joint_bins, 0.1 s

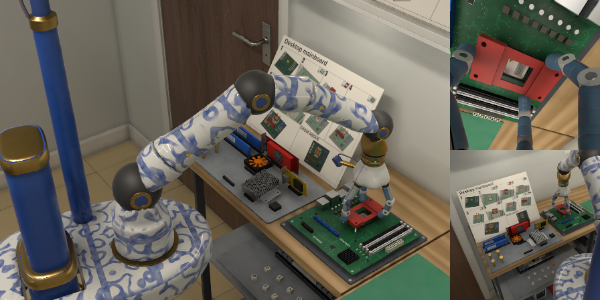R joints 6 49 -1 73 2 59 -16, 626 -59 50, -1 2 -100, 99 15 0, 83, tips 0 -71 148, 35 16 149, -34 19 149. Torso joints 537. Base. Camera -156 -1246 1212, 27 77 -57, 94 -35 -4

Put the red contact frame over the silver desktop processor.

128 129 128 128 128 127 128 121 128 128 128 128 128 128 128 128 128 128 128 128 128
